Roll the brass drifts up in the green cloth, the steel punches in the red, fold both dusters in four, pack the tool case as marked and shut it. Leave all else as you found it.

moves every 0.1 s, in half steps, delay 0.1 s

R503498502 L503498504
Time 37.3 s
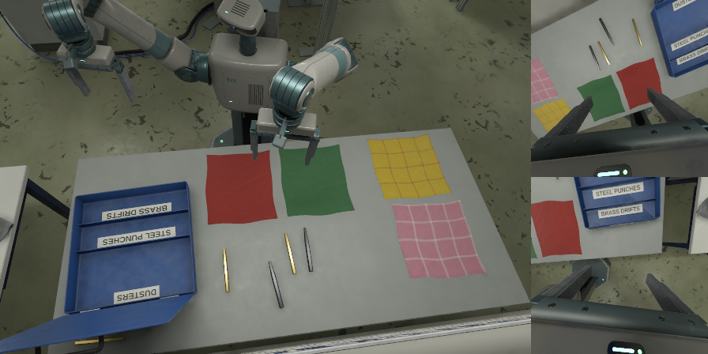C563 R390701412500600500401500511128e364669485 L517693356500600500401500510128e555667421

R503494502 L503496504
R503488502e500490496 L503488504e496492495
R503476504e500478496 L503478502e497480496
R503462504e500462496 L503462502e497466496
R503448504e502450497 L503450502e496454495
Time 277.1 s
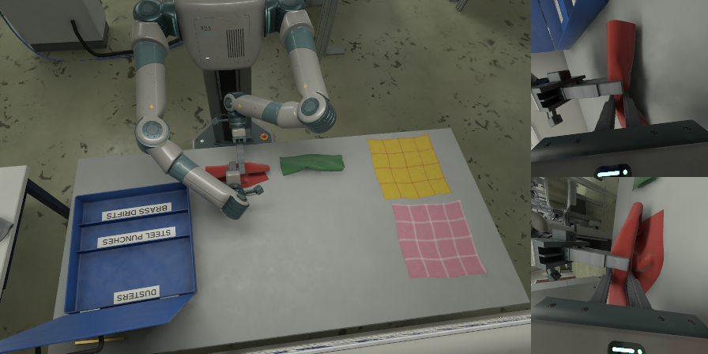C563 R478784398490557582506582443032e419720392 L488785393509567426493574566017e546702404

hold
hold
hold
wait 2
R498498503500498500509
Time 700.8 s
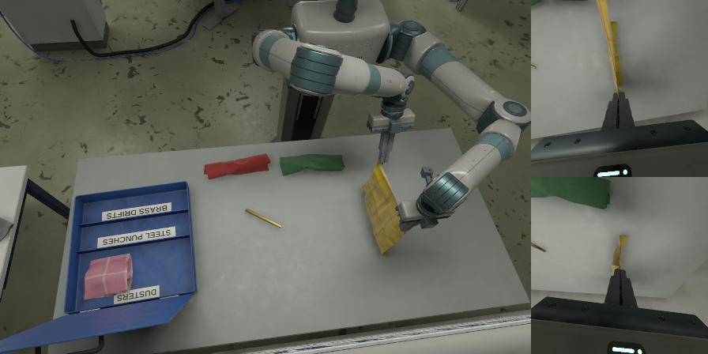C563 R605739382511591459599493511002e529636380 L612739324507600501599493512002e667681382

R450528499 L449526497
R449528497501500494500 L449526497500500496500
R449528497 L450526495500500496500
R449528497500500496500 L449526497501500494500e442508481
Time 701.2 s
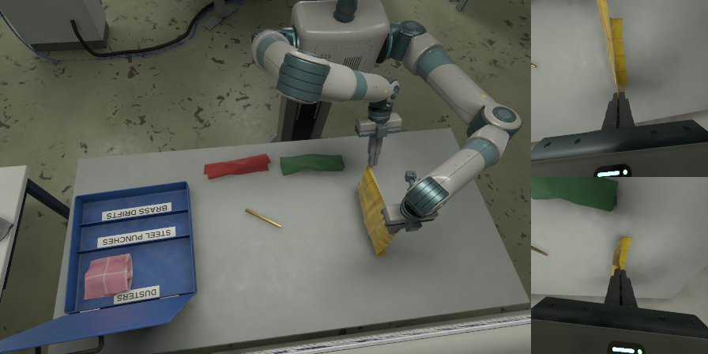C563 R598743381514590459599490512002e522639377 L605743323509600501599491512002e660683379

R449528497500500496500e454520484 L449528497
R451528498500500496500 L449528497500502496500
R451528498 L452526496500502496500
R451528498 L451528498
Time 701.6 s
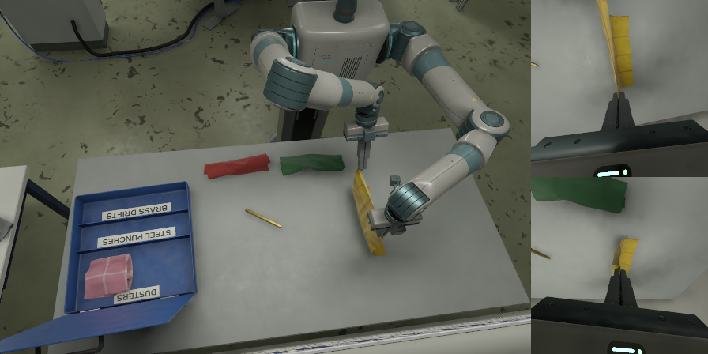C563 R590748380516590459599488512002e516642375 L597748322512599502599488512002e652684377

R449528497 L450528495498500499500
R449528497 L450528495499500502500
R448528499501502503500 L448528494498500503500
R449528497500502504500 L449528497500500504500
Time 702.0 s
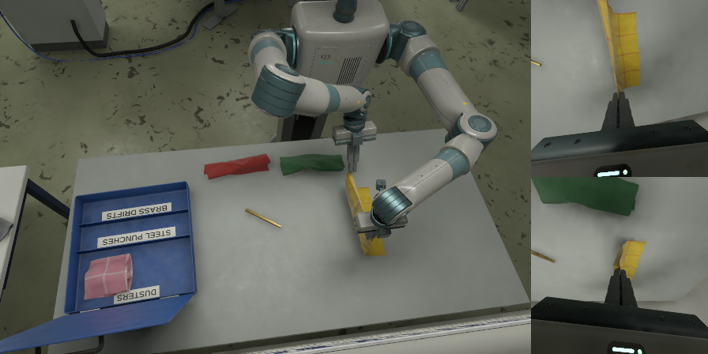C563 R583752380517590459598487512002e510645372 L589752321512599502599488512002e646687375

R449530497 L449528497500500504500
R449530497500500504500 L449528497500500504500
R449530497500500504500 L449528497498500503500
R449530497499500506500 L447528496498500503500
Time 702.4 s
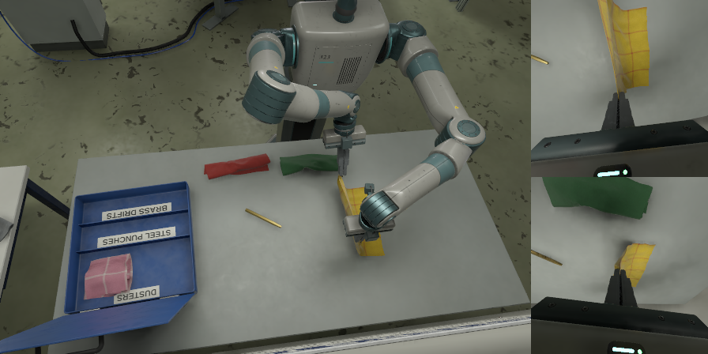C563 R575757379515590459599489511002e505648371 L582757320510599502599490512002e640691374

R449528497 L449528497497500505500e457516494
R451528498500500504500 L452526496
R458524497500500504500 L461522496500500504500
R470518497 L466516499500500504500
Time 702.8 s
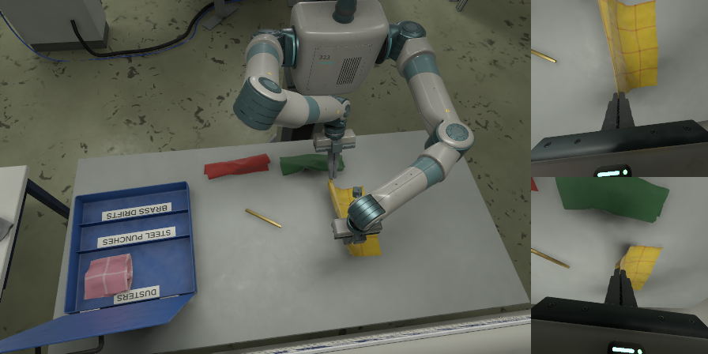C563 R567762378512590459599492511002e500652370 L574762320508600501599492512002e634693373

R480512498 L479510500
R491506500
hold
hold
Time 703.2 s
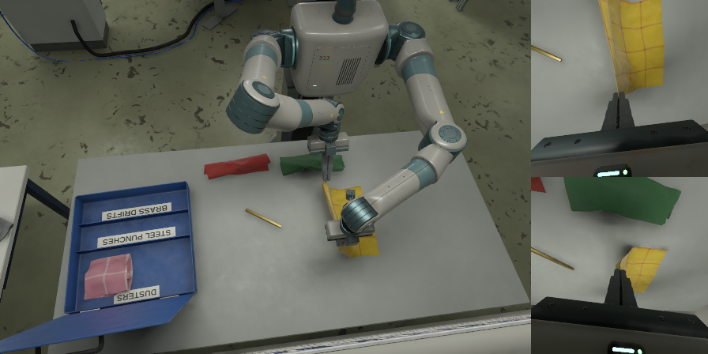C563 R564764377511591459599493512002e498653369 L571764319506600501599494512002e632694373

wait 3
L503498502
hold
hold
R507502504500500504500 L508502502499502502500
R512504507499500506500 L512506502499502506500
